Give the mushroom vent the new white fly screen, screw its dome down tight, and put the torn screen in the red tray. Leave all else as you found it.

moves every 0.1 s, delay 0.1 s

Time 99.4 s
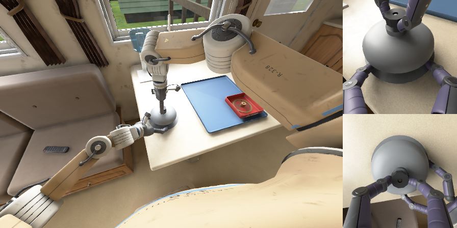C551 R486615353499600500495500400025t500479645i500521645e530529323 L480631340543560568584502445102t500560646i500442647e413594248 E478551

R504498498500563499500e498500499 Le502501500
R503498498499562499500e497501500
R503498497499562500500e498501499 Le501502501
R502498497500563500500e499499501
R502498497500564500500
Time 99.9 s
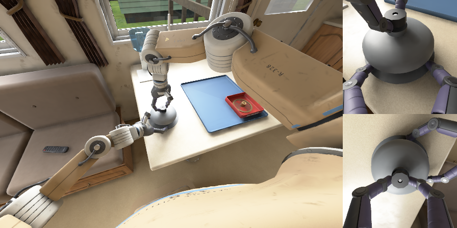C551 R487614353500600500414500449025t500479645i500521645e530528323 L480630340543560568583502445102t500560646i500441646e413594248 E478551

R501499496499562500500t500536479i500451466e497502499
R500498497499562500500e496498498
R499498497500563500500e496499499
R499498497500563500500t500536480i500452467e497500499
R499498497500560501500
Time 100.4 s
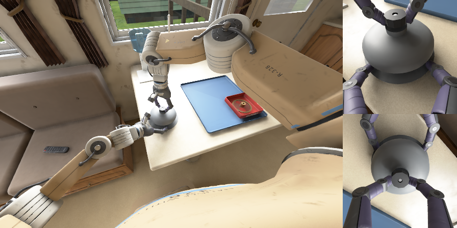C551 R487615353500600501423500564024t500480645i500521645e530529324 L479631340543560567583502445102t500560646i500441646e413594249 E478551

R498498497500551501500
R498498498500539501500
R498498498499523500500
hold
R498498499
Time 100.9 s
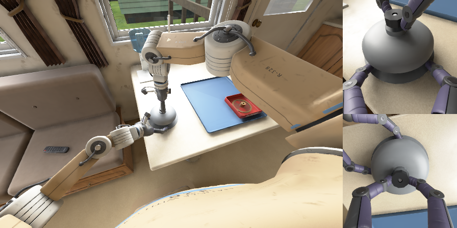C551 R487615353500600500491500600024t500480645i500521645e530531324 L479631341543560568584502445102t500560646i500441646e413594249 E478551

hold
Rt500528487i500461479
R498498499501497501500t500510497i500485495
R498498499500492501500t500499500i500501500
R498498499500482500500t500497500i500503500e497494499
R499498498500470500500t500496500i500504500 Le502499500
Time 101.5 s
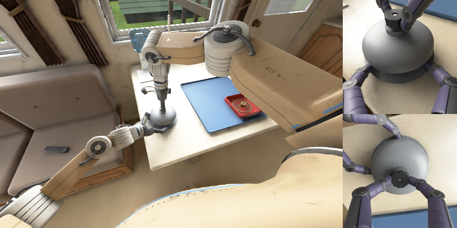C551 R487615353500600500488500599028t500478646i500522646e530531324 L479631341543560568584502445102t500560646i500441646e413594249 E478551

R499498498500457500500
R500498499500447500500
R501500498500443500500t500499500i500501500
R501498499500442500500t500498500i500502500
R501499499500442500500
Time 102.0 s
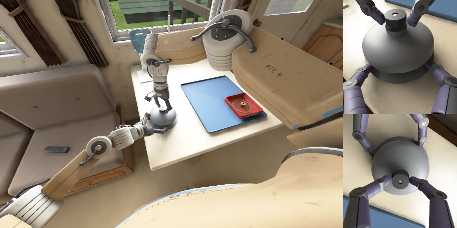C551 R487615353500600500423500563035t500474646i500526646e529526323 L479632341543560568584502445102t500560646i500441646e413594249 E478551

R500499499500443500500e499498500
R501499499500443500500
R501498500500442500500i500501501e499502500
R500498499500443500500
R500499499500443500500t500499500e499502500
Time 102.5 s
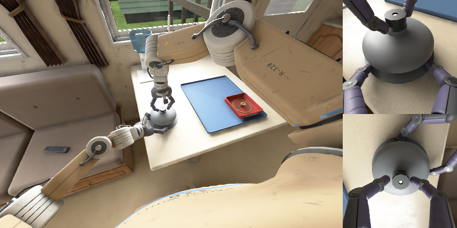C551 R487615353500600500406500465039t500472646i500528646e529524323 L479632341543560568584502445102t500560646i500441646e413594249 E478551

R500499499500443500500e499501500
R501499499500443500500e499503500
R500498499500442500500
R500498499500441500500e498503500
R500498499501441500500
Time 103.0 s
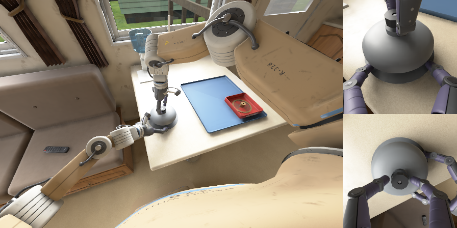C551 R487615353500600500479500402041t500471646i500528647e529524323 L479632341543560568584502445102t500560646i500441646e413594249 E478551

R501499499500442500500e499502500
R501499499500443500500e499502500
R501499499500442500500e499502500
R500498499501442500500e499501500
R500498499501442500500
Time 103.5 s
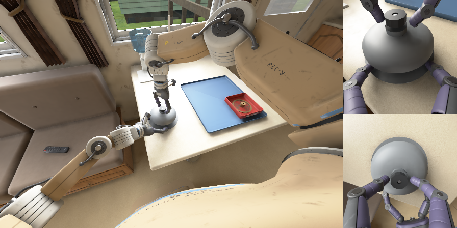C551 R487615353500600500573500432041t500471646i500528647e529524323 L479632341543560568584502445102t500560646i500441646e413594249 E478551

R501499499500443500500e499502500
R501499499500441500500
R501500499500442500500e499504500
R500498499500444500500
R501499499500453500500e499504500
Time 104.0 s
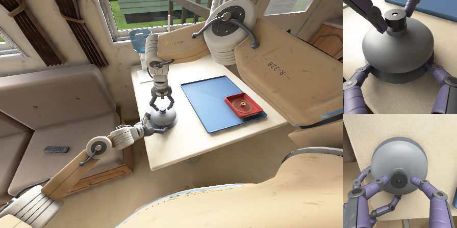C551 R487615353500600500596500529041t500471646i500528647e529523323 L479632341543560568584502445102t500560646i500441646e413594249 E478551

R501498499500463500500
R501499499500479500500
hold
hold
hold
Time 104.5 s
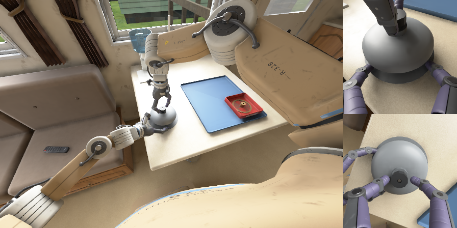C551 R487614353500600500568500574041t500471646i500528647e529523323 L479632341543560568584502445102t500560646i500441646e413594249 E478551

R501501499500501500500t500510501i500494500
R501501499500503500500
R500500499500505500500t500505500i500494500
R501500500500509500500t500498499i500494500
R501500500500518500500t500510496i500488496
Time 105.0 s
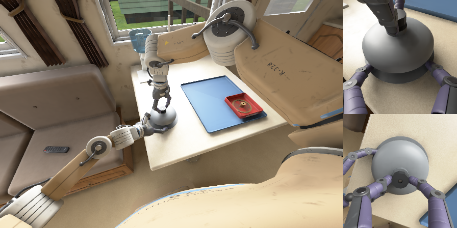C551 R487615353500600500571500570030t500477647i500524647e529524323 L479632341543560568584502445102t500560646i500441646e413594249 E478551

R501499500500529500500t500528489i500467484
R500499499500542500500t500541478i500452467
R501499499500553500500t500543473i500448460
R502499500500559500500t500541475i500448461
R502499500500559499500t500539476i500449463
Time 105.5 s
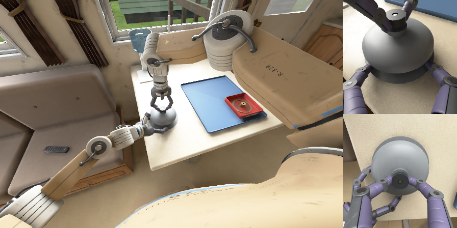C551 R487615353499600500600501509024t500480646i500521646e530527323 L479632341543560568584502445102t500560646i500441646e413594249 E478551

R502499499500559499500t500538477i500450464e497504499
R502499499500560499500t500538478i500451465e498499500
R502499499500559500500e499499500 Le501500500
R502499499500559500500
R502499499500559500500e498502501
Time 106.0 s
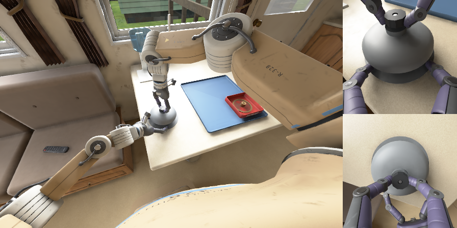C551 R487615353500600500557500418024t500480645i500521646e530529323 L479631340543560568584502445102t500560646i500441646e413595249 E478551

R502499499500558500500e499500499
R502500499500558500500e499499500
R502500498500560500500e499500500
R502500498500559500500e498501500
R502500498499560500500e497502499 Le501502501
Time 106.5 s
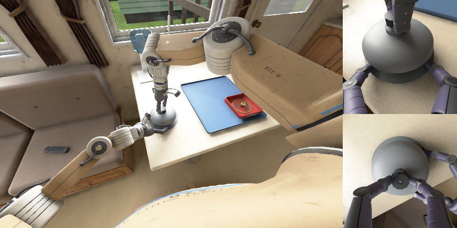C551 R487616353500600501457500410024t500480645i500521646e530530324 L479633341543560568584502445102t500560646i500441646e413595249 E478551

R501500498499560500500
R501500498500559500500e499502500
R501500498500558500500i500449464e499499499
R501500498499557500500e497499499
R501500499499552500500
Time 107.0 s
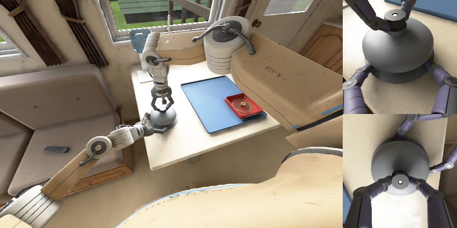C551 R487616353500600501402500482024t500480645i500521646e530529324 L479632341543560568584502445102t500560646i500441646e413594249 E478551

R501500499500545500500e499501498
R501500499500538500500
R500500499500530500500
R501500500500524500500e498501500
R501500500500519499500
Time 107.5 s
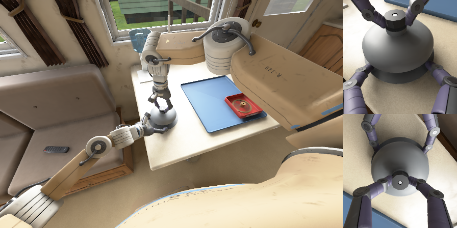C551 R487615353499600500418500557024t500480645i500521646e530530324 L479632341543560567584502445102t500560646i500441646e413594249 E478551

R501501500500511499500t500539477i500449462
hold
hold
Rt500530485i500458475 Lt500498500
Rt500511496i500484494 L498508497t500499500i500501500
R502500500t500499500i500501500 L498503497t500502500i500498500
